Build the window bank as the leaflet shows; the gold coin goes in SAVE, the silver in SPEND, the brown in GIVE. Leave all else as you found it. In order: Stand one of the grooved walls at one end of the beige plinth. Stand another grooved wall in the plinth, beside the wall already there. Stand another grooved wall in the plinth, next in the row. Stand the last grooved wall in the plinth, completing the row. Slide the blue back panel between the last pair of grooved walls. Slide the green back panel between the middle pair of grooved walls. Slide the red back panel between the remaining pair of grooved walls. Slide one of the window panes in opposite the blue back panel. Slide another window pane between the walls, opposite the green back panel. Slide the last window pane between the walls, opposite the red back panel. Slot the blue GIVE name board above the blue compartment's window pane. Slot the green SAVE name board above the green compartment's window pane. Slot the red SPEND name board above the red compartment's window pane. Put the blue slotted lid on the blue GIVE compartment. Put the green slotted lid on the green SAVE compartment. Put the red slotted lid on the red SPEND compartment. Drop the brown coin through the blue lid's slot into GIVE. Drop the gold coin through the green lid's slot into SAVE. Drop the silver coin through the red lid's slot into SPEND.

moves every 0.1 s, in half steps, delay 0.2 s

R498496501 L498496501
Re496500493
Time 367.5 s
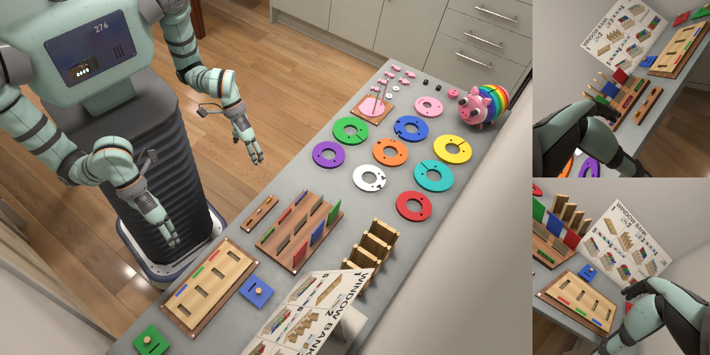C555 R436702357500600500564500423080t513490603i518589604m503590605e371704402 L480721427500600500436500577081t513510603i518411604m503410605e434710502

Re490500481
hold
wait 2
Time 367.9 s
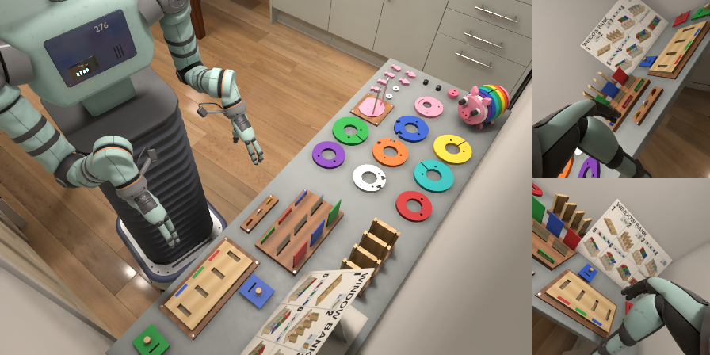C555 R436702357500600500564500423080t513490603i518589604m503590605e370704400 L480721427500600500436500577081t513510603i518411604m503410605e434710502

B500501502
B502505509
B506511521
R503498503 B510519534
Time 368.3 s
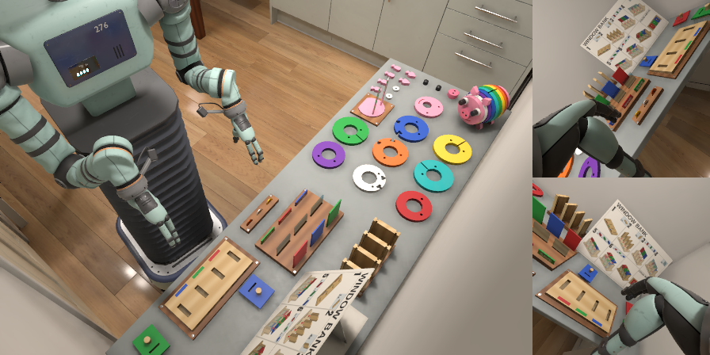C555 R436702357500600500564500423080t513490603i518589604m503590605e370704400 L480721428500600500436500577081t513510603i518411604m503410605e434710502

B512526547
B514531557
B516535564
B518538569
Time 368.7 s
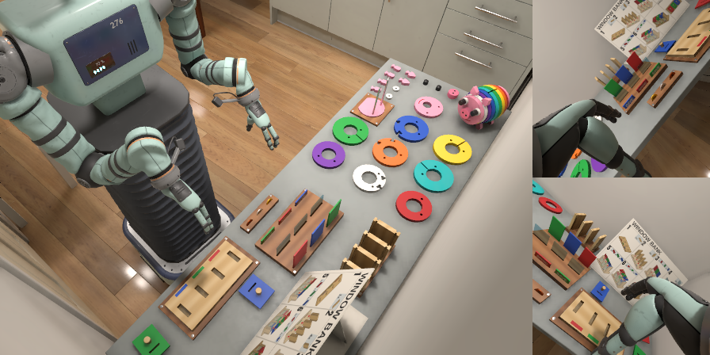C555 R458702367500600500573500432080t513490603i518589604m503590605e384704401 L493720442500600500427500568081t513510603i518411604m503410605e438710509

B518539572
B518540573
B517539570
B516536565
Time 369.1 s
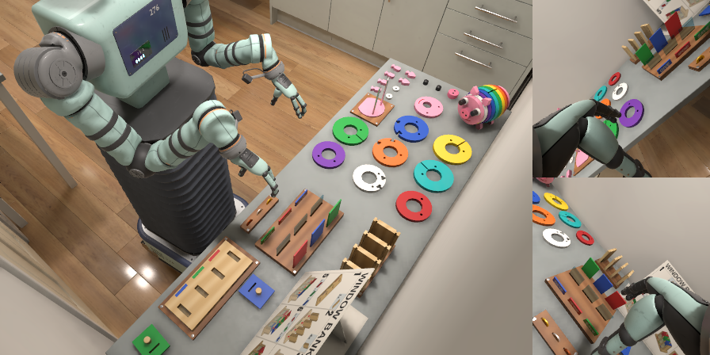C555 R494702391500600500586500449080t513490603i518589604m503590605e414704408 L512721472500600500414500551081t513510603i518411604m503410605e443710525

B514531557
B512526548
B510520537
L495496495 B507513524
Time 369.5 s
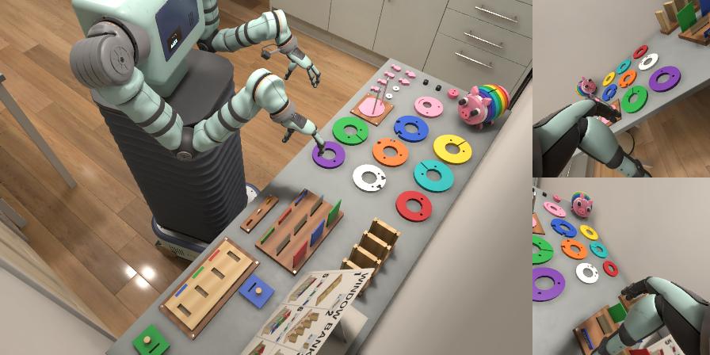C555 R521702419499600500594500466080t513490603i518589604m503590605e440704420 L524721502500600500406500534081t513510603i518411604m503410605e445710541

B503506511
hold
hold
hold
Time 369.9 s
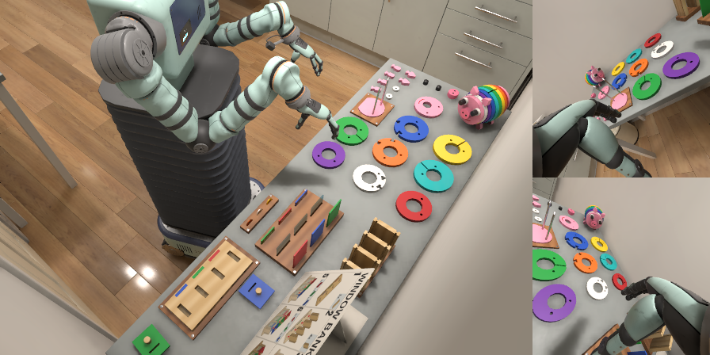C555 R529702429499600500596500472080t513490603i518589604m503590605e449704426 L526721512500600500404500528081t513510603i518411604m503410605e445710547

hold
hold
R502482499492490498500t500504501i500496501m500496500e509496480
R504464493486480497500t500510501i500490501m500490500e522490454
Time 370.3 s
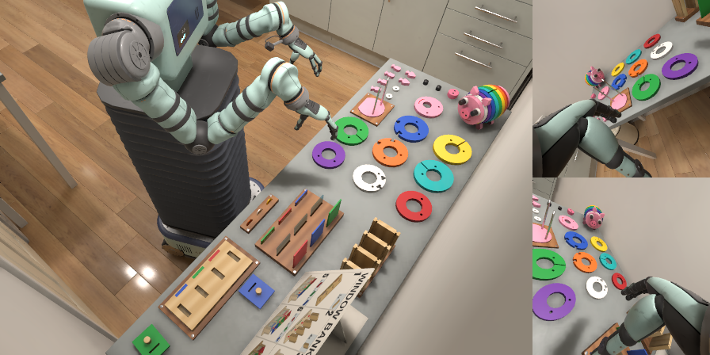C555 R528702428500600500596500472080t513490603i518589604m503590605e449704426 L525721511500600500404500528081t513510603i518411604m503410605e445710547

R511458480484474496500t500511501i500488501m500488500e529482431
R521460466483472496500t500513500i500488500m500488500e535474410
R532466454483470496500t500511500i500489500m500488500e533464401
R541474444484470496500t500511500i500489500m500488500e524462409
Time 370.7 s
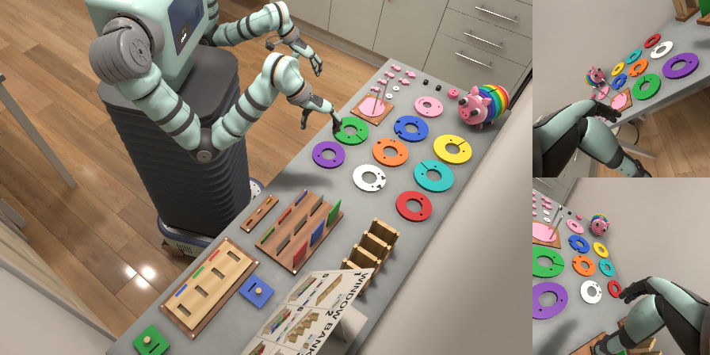C555 R531695425503599490599496488066t513500605i518578606m503579605e454702417 L525721511500600500404500528081t513510603i518411604m503410605e445710547

R544484437484470496500t500513500i500489500m500488500
R548494431483472496500t500512500i500489500m500488500
R549502428481472493500i500494500m500495500
R549512426483470494500t500503500i500496500m500496500
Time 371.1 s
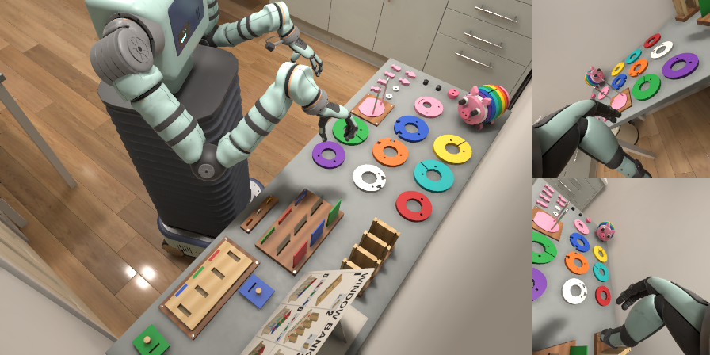C555 R541691412509597478599494512038t513514605i518564606m503564605e459694397 L525721511500600500404500528081t513510603i518411604m503410605e445710547

R551520426483470494500t500501499i500497499
R549528428482472491500t501510498i500491498m500495499
R545534433480472489500t500503499i500497499m500499499
R542540436480472489500t501509498i500495499m500497499
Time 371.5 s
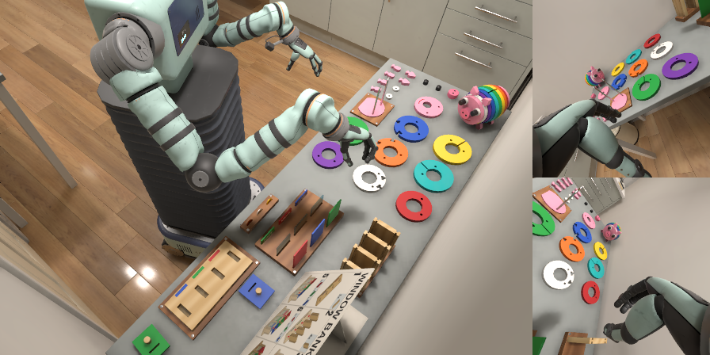C555 R553695395519593468594493534026t513520604i518558605m504559605e460686384 L525721511500600500404500528081t513510603i518411604m503410605e445710547

R537546441482472491500t499496501i500505501m500501501
R533550448482472491500m500501501
R527556457480472489500
R519562465480472489500
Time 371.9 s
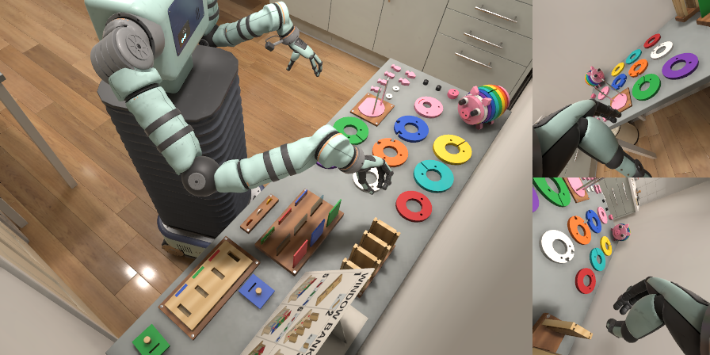C555 R563704380532586461583494555019t513524604i518555605m504557605e459681378 L525721511500600500404500528081t513510603i518411604m503410605e445710547

R512566476482472491500t500499500
R505566487482474491500
R499566494485480494500
R496562499491486496500
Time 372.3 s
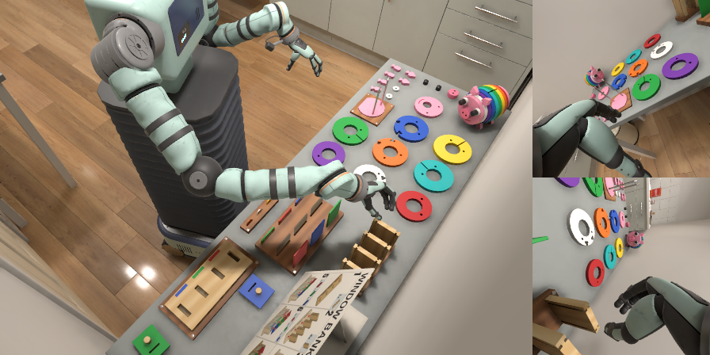C555 R568718373547577457570497572025t512521604i518558605m503558605e460680377 L525721511500600500404500528081t513510603i518411604m503410605e445710547

R497546503
R497530503498498500500
R498514501
hold
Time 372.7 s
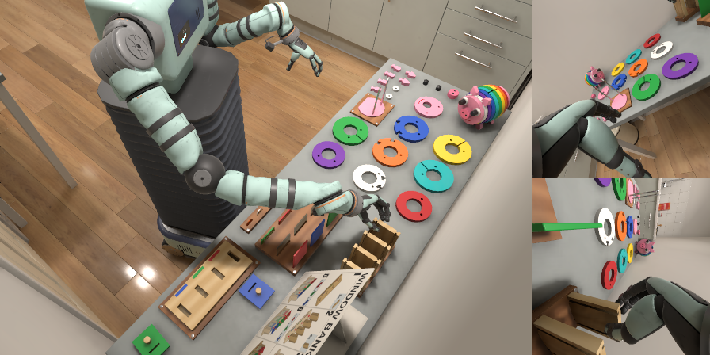C555 R568730372553573457563499578025t512521604i518558605m503558605e460682380 L525721511500600500404500528081t513510603i518411604m503410605e445710547

hold
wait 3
R497492503
hold
hold
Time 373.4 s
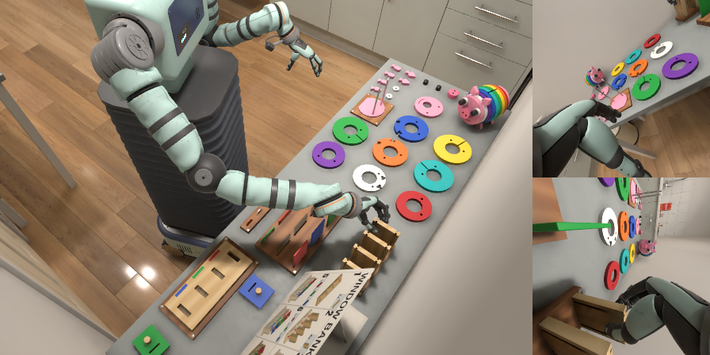C555 R568731372553573457563500578025t512521604i518558605m503558605e461682381 L525721511500600500404500528081t513510603i518411604m503410605e445710547

hold
Re501510513
Re502520525
R498496501e503522532
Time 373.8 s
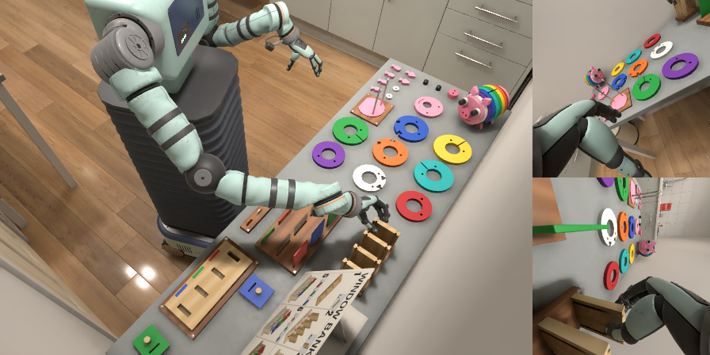C555 R568731373553573457563500578025t512521604i518558605m503558605e461682381 L525721511500600500404500528081t513510603i518411604m503410605e445710547

Re504518532
hold
R498498501
hold
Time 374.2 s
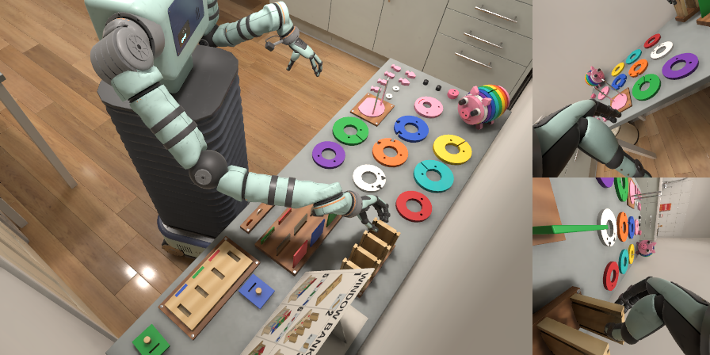C555 R568731373553573457563500578025t512521604i518558605m503558605e461687387 L525721511500600500404500528081t513510603i518411604m503410605e445710547

hold
R498498501t500501500i500499500m500498500
R498500501500502500500t500505500i500495500m500495500
Rm500495500
Rt500504500i500495500m500494500
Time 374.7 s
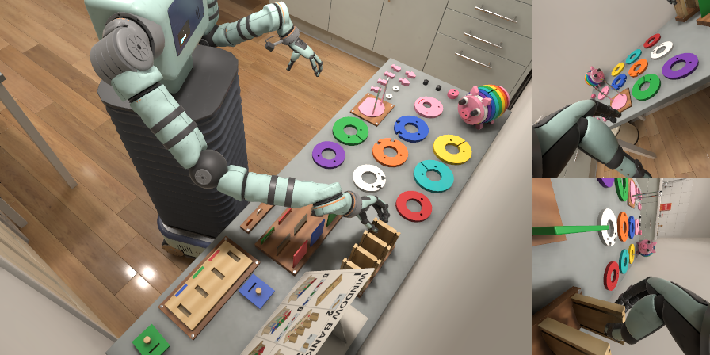C555 R567731373553573457563500578024t512521604i518558605m503558605e461687387 L525721511500600500404500528081t513510603i518411604m503410605e445710547

Rt500504500i500495500m500494500
Rt500504500i500495500m500494500
Rt500504500i500495500m500494500
Rt500499500i500495500m500499499
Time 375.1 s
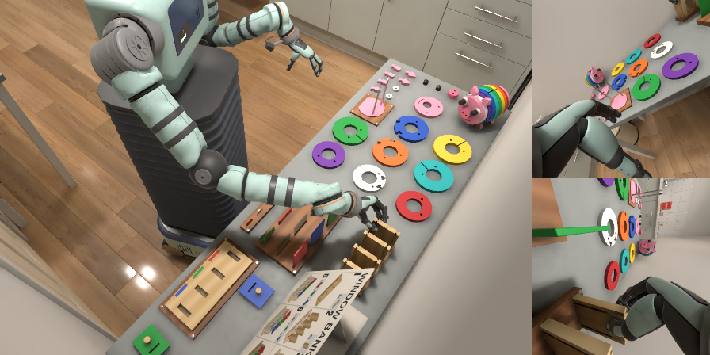C555 R567732373553573457564500577013t513526604i518552605m504551606e461687388 L525721511500600500404500528081t513510603i518411604m503410605e445710547

Rt500501500i500498500m500498499
Rt501506498i500498498m500497498
Rt501512497i500496498
R500492500i500495498m500497499
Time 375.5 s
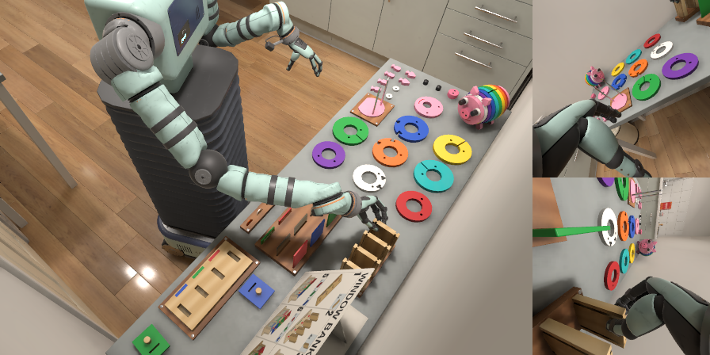C555 R567732373553573457564500577010t513525605i518548606m503548605e461687388 L525721511500600500404500528081t513510603i518411604m503410605e445710547

R498476501m500496499
R495456503i499494498
R484434508
R467420517e467512484
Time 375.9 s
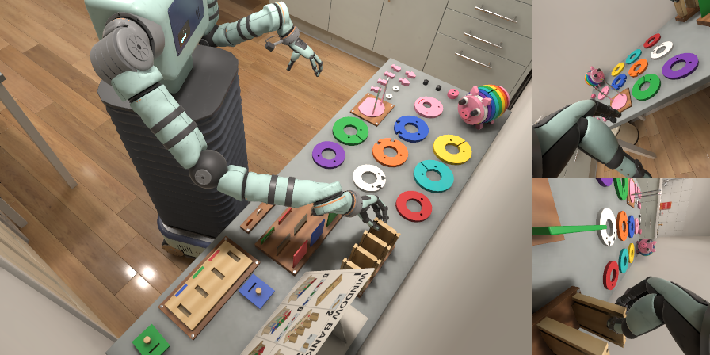C555 R567730373553573457564500577008t513528604i518549605m503548606e461687387 L525721511500600500404500528081t513510603i518411604m503410605e445710547

R444426525e450524486
R423438528e434528484
R407454527e421528485
R399464516e414522483
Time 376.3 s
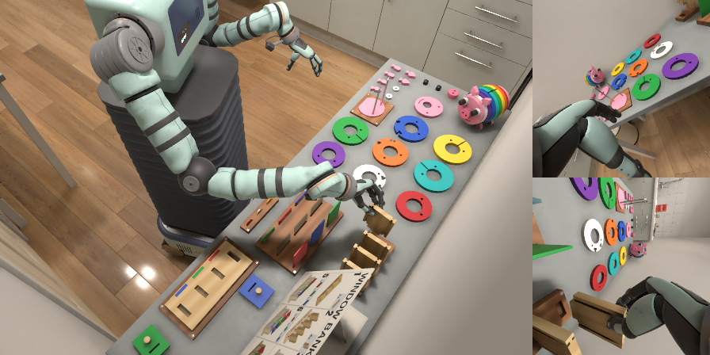C555 R560715376553573456564500577007t513528605i517548605m503548606e453690383 L525721511500600500404500528081t513510603i518411604m503410605e445710547

R396476505498500500500e408516481
R394486495e401510482
R395494484500498498500e397504483
R394500478e394496486
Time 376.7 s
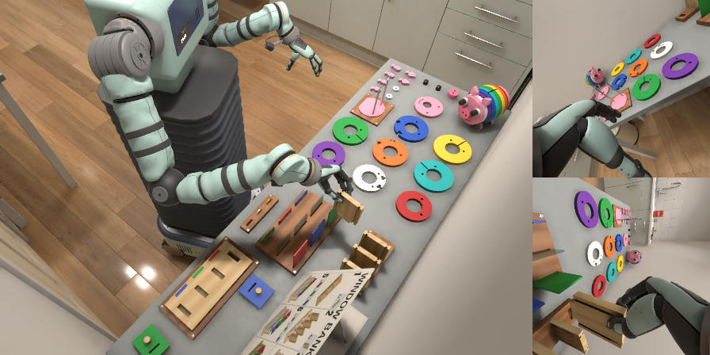C555 R539707380553572456564500577007t513528605i517548605m503548606e434695380 L525721511500600500404500528081t513510603i518411604m503410605e445710547

R395506474500500500500e393490492
R396508472e391484500
R398514473
R398518473
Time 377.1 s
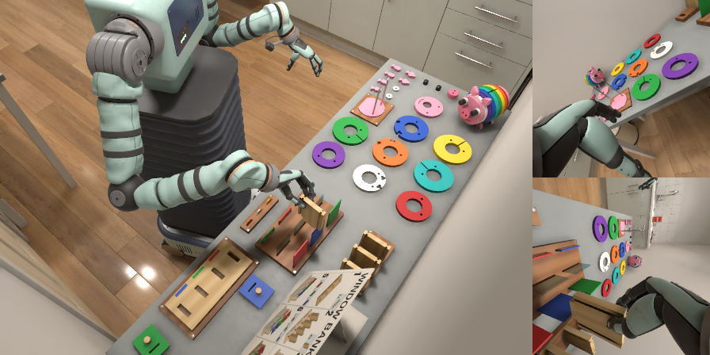C555 R516707375554572456563500577007t513528605i517548605m503548606e410695377 L525721511500600500404500528081t513510603i518411604m503410605e445710547

R398522473e395472524
R399526473498500500500
R403532476
R407536477t499510497m501496498
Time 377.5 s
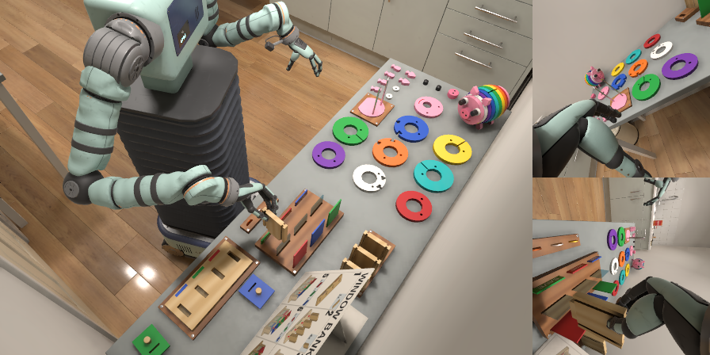C555 R493711369554572456563499577007t513528605i517548605m503548606e386689380 L525721511500600500404500528081t513510603i518411604m503410605e445710547

R420538482e438478542
R437540489
R463536493
R484526498
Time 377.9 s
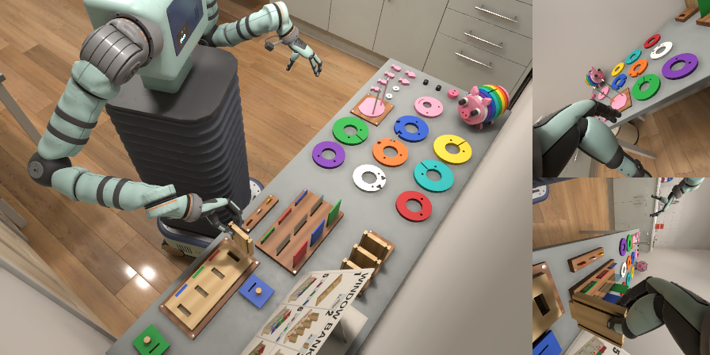C555 R473719364555571456563500577007t512528604i517548605m504548606e368682389 L525721511500600500404500528081t513510603i518411604m503410605e445710547

R496512501
R500502500
hold
hold
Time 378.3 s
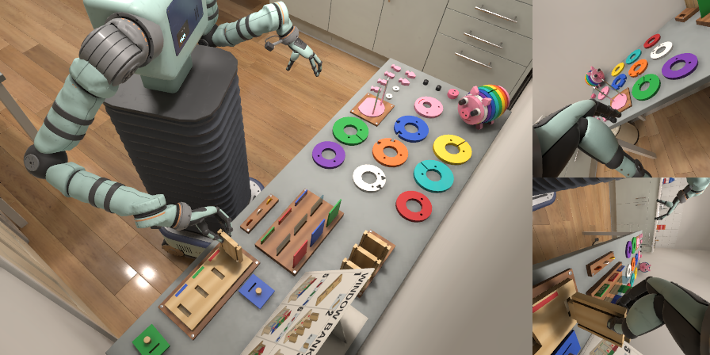C555 R467726363554571456563500577007t512528604i517548605m504548606e365683393 L525721511500600500404500528081t513510603i518411604m503410605e445710547

hold
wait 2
R504498501
hold
hold
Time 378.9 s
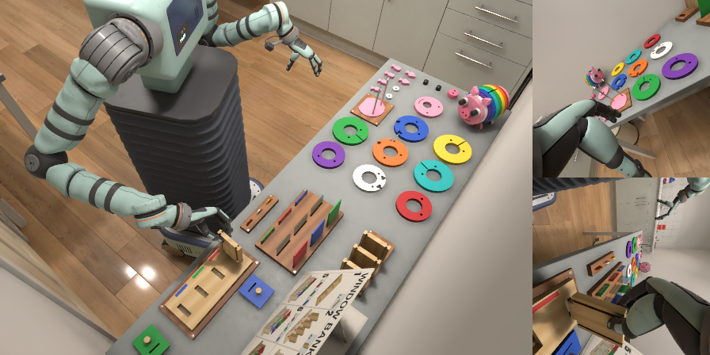C555 R467726363554571456563500577007t512528604i517548605m504548606e366683392 L525721511500600500404500528081t513510603i518411604m503410605e445710547

R500496502
hold
R499498504497498497500
R499502506493494494500
R497504505495492495500
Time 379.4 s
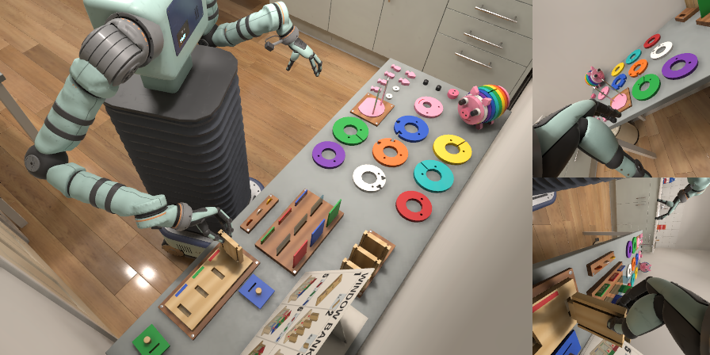C555 R468726363555571456563500578007t512528604i517548605m504548606e366683392 L525721511500600500404500528081t513510603i518411604m503410605e445710547

R499504504
R501506502
R500506500
R500506500t501510497i500495498
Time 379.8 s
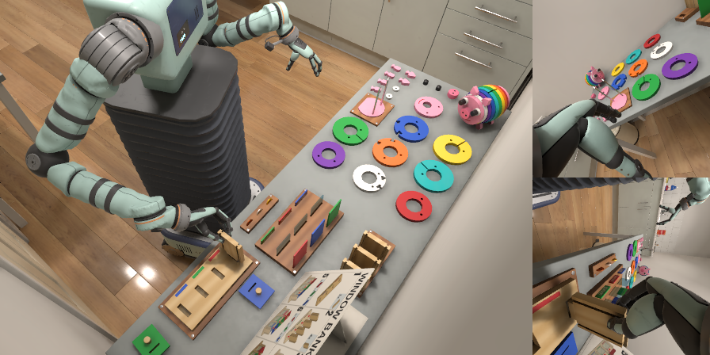C555 R467727364558568456560500580007t512528604i517548605m504548606e365683394 L525721511500600500404500528081t513510603i518411604m503410605e445710547

R501508502
R501508502
R500508502
R500506502
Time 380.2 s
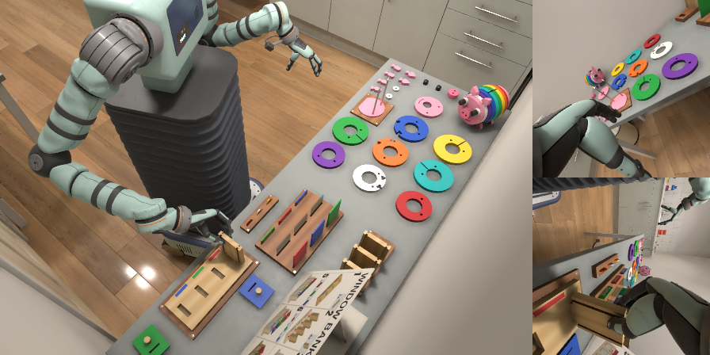C555 R467730364558568456560500580007t513528604i518548605m504548606e366685395 L525721511500600500404500528081t513510603i518411604m503410605e445710547

hold
hold
Rt501507498i500496499m500496498
R500496500t500502499i500499499m500499499
Rt500499500i500501500m500501500
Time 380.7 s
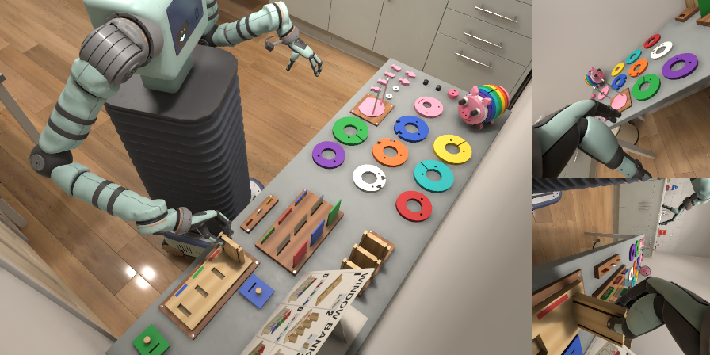C555 R467731364558568456560500580007t513528604i518548605m504548606e367685395 L525721511500600500404500528081t513510603i518411604m503410605e445710547

Rt500499500i500501500
Rt500498500i500502500m500502500
R501496502t500498500i500503500m500503500
Rt500495500i500506500m500507500
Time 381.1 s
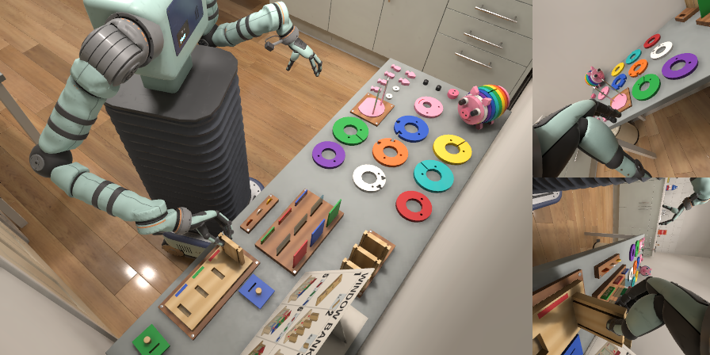C555 R467731363558568456560500580011t513526605i518550605m504549606e366685395 L525721511500600500404500528081t513510603i518411604m503410605e445710547

Rt500495500i500507501m500508500
Ri500505500
Ri500503500m500503499
R500494500
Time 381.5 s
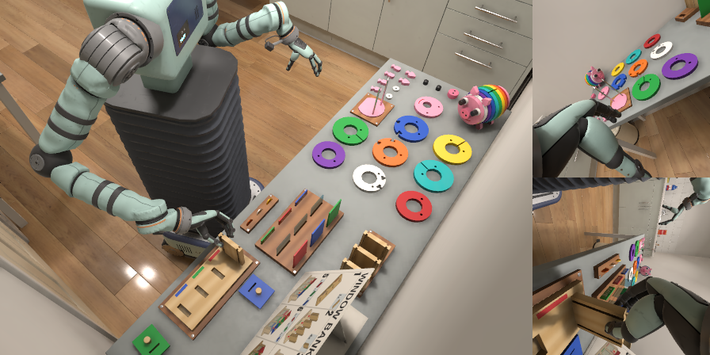C555 R467731364558568456560500580022t512521605i518556605m504556606e366685395 L525721511500600500404500528081t513510603i518411604m503410605e445710547

R500478502
R501458502
R506444501
R515434499
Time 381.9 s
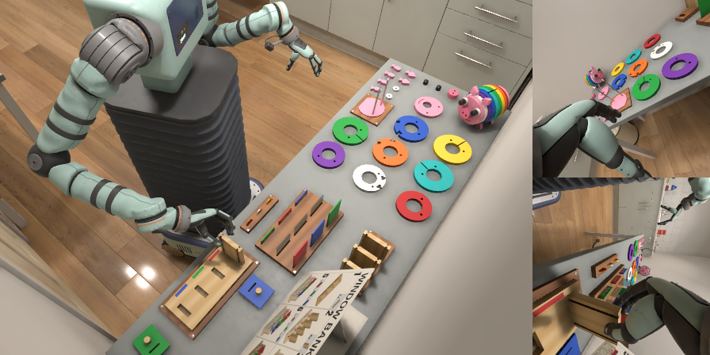C555 R467728364558568456560500580025t512520605i518558605m504558605e366684395 L525721511500600500404500528081t513510603i518411604m503410605e445710547

R541436500e520490460
R570444501e548508448
R588458501500502502500e570518443
R598468502e586522445
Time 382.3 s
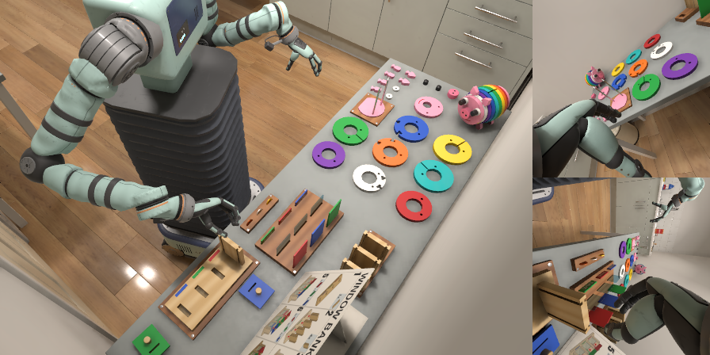C555 R474715363558568456560501580025t512520605i518558605m504558605e366680388 L525720511500600500404500528081t513510603i518411604m503410605e445710547

R603476501502500500500e594522451
R602484503504500501500e600524461
R602488503503502503500e604522470
R602490503503504503500
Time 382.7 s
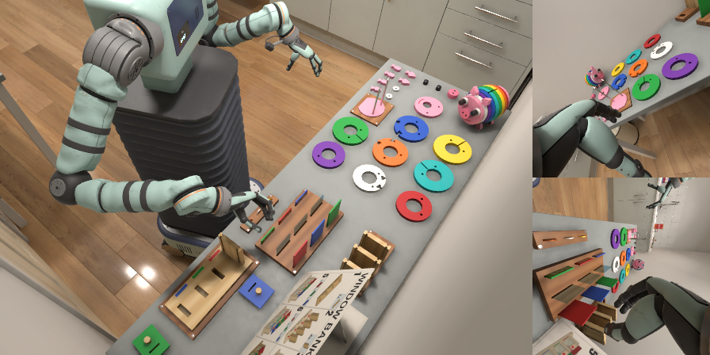C555 R496709363557569456561501579025t512520605i518558605m504558605e385684376 L525721511500600500404500528081t513510603i518411604m503410605e445710547

R602490503
R604490505501502502500
R602492504e607506500
R602496503502500500500e607506510
